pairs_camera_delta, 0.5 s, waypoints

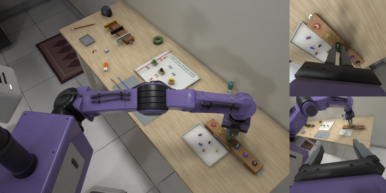R 27 303 598, 35 -42 84, 90 40 -18, 94. L 355 154 1021, 9 60 80, 93 24 -28, 17. Camera 1014, -8 -60 -80

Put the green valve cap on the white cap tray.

R: position x=+0 y=+0 z=+0 | L: position x=+1 y=+0 z=+0 rotation rx=+0.3 ry=+2.2 rz=+3.1 grip=-17
